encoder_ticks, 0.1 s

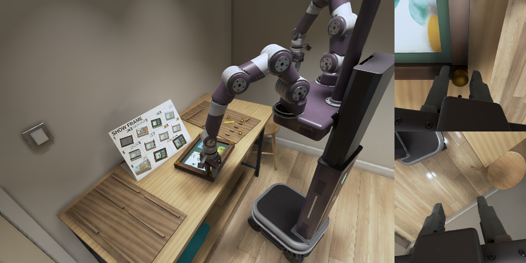R joints 18 5 13 131 1 30 -98, 314 -267 317, 1 0 -100, 98 -18 1, 50. L joints 63 35 61 65 0 18 -143, 226 513 64, 0 0 -100, -99 -17 0, 33. Torso joints 834. Base. Camera -336 969 870, 65 -46 -60, -63 -77 -9
2249,2106,2195,3543,2055,2391,934,50,2763,2450,2746,2789,2049,2251,418,33,834,0,0,2048

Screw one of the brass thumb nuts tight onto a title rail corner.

2250,2106,2195,3543,2055,2392,933,50,2763,2452,2741,2793,2044,2251,741,33,834,0,0,2048
